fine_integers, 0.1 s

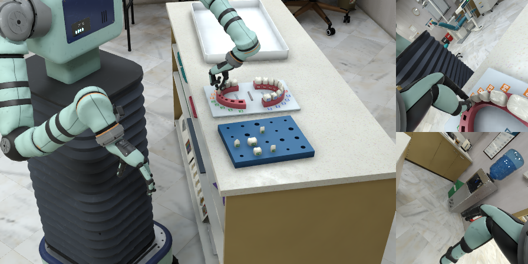R 474 -280 206, 0 0 -100, 100 0 0, 81, tips 13 -10 103, 18 89 104, 3 90 105. L 238 412 56, 0 1 -100, 80 61 1, 0, tips 13 -29 104, 15 -42 105, 5 -37 56. Base. Camera 1155 -958 999, -49 66 -57, 81 59 0
47380,-28010,20619,-22182,-22190,12,8060,1260,-1034,10330,1783,8898,10428,339,8962,10529,23778,41201,5635,13949,28128,115,0,1318,-2917,10395,1459,-4214,10525,549,-3659,5561,0,0,0

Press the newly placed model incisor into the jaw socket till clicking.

47509,-27842,20637,-22187,-22191,66,8060,1258,-1031,10331,1784,8896,10429,337,8961,10529,23807,41254,5378,13957,28143,33,0,1315,-3665,10210,1535,-3544,10258,548,-3708,5440,-1,-1,-2
